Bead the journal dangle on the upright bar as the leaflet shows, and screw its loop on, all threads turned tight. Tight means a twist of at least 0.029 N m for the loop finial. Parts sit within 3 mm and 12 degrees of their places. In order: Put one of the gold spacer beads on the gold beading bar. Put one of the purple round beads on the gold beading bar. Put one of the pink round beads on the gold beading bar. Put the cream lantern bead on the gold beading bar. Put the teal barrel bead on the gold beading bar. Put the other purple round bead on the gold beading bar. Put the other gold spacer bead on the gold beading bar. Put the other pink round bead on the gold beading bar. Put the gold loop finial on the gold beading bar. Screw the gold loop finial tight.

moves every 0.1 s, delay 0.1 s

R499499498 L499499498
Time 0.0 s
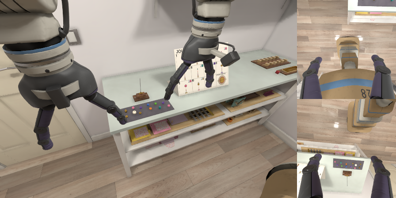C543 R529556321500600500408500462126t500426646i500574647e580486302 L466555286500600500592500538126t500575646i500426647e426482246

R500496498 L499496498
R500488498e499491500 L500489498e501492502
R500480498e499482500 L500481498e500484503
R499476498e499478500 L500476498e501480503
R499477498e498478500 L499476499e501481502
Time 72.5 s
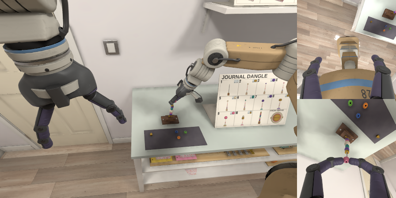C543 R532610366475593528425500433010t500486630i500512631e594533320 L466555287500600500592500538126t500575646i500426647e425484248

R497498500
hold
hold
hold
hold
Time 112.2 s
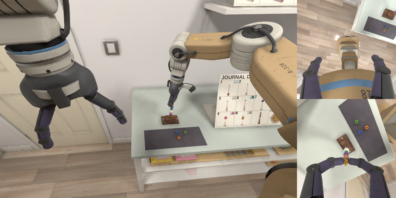C543 R531615366500600501434501425008t500487629i500511630e565527327 L466555287500600500592500538126t500575646i500426647e425484249

R500499498500552500500e497500500
R500499498500553500500
R499499499500553500500e496500500
R500499499500552500500e496499500
R500499499500552500500
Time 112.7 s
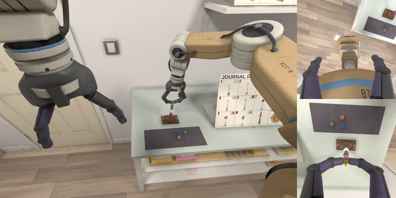C543 R531614366500600500401500512008t500487629i500511630e565527327 L466555287500600500592500538126t500575646i500426647e426484248

R500499499500553500500e498501500
R500499498500550500500
R500499498500546500500e499500500
R500499498500541500500
R500499499501534500500
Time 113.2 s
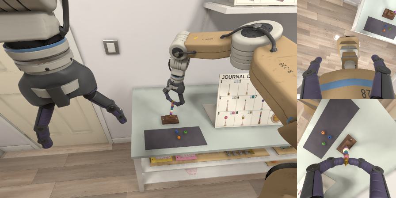C543 R531615367500600500446500584008t500487629i500511630e564528327 L466555287500600500592500538126t500575646i500426647e425484249

R500499498501526500500e498500500
R500499498500518500500
R500499498500509500500
hold
R500499498500501500500
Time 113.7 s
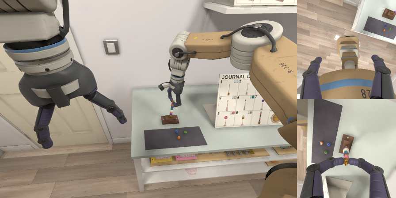C543 R531615367500600501472499596008t500487629i500511630e565528327 L466555287500600500592500538126t500575646i500426647e426484248

hold
hold
Rt500507496i500488493
R500499498500501500500t500505497i500491495
R500499498500508500500t500504498i500493497
R500499498500517500500t500503499i500495498
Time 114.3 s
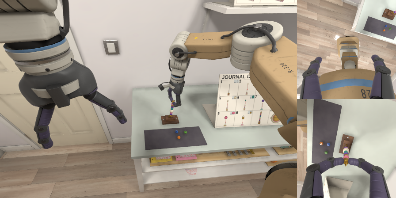C543 R531615367500600501477499597008t500486629i500511630e565528327 L466555287500600500592500538126t500575646i500426647e426484248

R500499498500522500500t500502499i500496498
R500499499500523500500i500497498
R500499499500516500500t500501499i500498499
R499499498500508500500t500500499i500500501
Rt500498500i500503501
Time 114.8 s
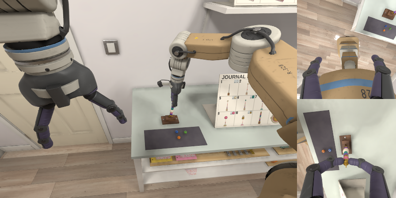C543 R531615367500600500508500600009t500486629i500511630e565530328 L466555287500600500592500538126t500575646i500426647e426484248

Rt500496500i500505500
R500498498t500493501i500508500
Rt500496501i500506500
hold
hold
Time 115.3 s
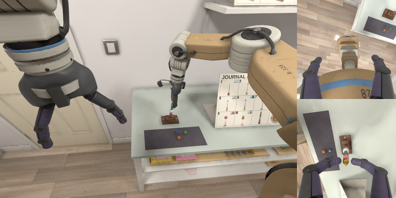C543 R531615367500600500508500600022t500480630i500519630e565530328 L466555287500600500592500538126t500575646i500426647e425484248

hold
hold
hold
R500493498t500491501i500509500e497492499
R500486498500500501500e497486498
R499476498e497483497
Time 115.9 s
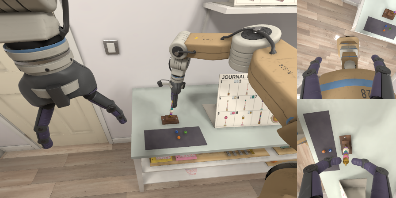C543 R532613367500600501508499600030t500476631i500523631e565527327 L466555287500600500592500538126t500575646i500426647e425484248

R500469497t500498499i500503500e495483497
R500462497e492476495
R500462498t500500499e491475493
R500466498e489478494
R500472498e490482494
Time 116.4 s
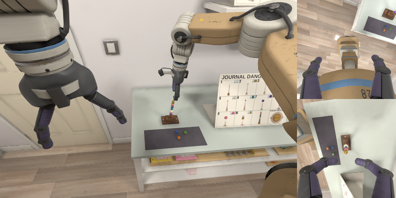C543 R531596367499600501508499600039t500472630i500528631e564514324 L466555287500600500592500538126t500575646i500426647e425484248

R500482498
R500490498
R500495498
hold
hold
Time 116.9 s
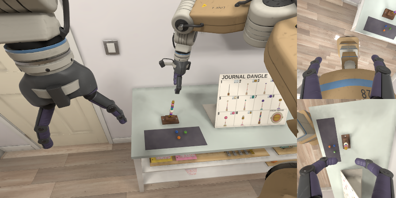C543 R532590367499600500508500600040t500471630i500528631e563511322 L466555287500600500592500538126t500575646i500426647e425484248

hold
hold
hold
R499500497
hold
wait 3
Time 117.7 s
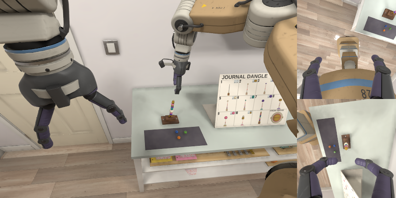C543 R531590367499600500508500600040t500471630i500528631e563511322 L466555287500600500592500538126t500575646i500426647e425484248

hold
hold
hold
hold
hold
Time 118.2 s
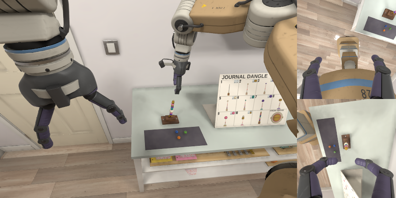C543 R531590367499600500508500600040t500471630i500528631e563511322 L466555287500600500592500538126t500575646i500426647e425484248

done
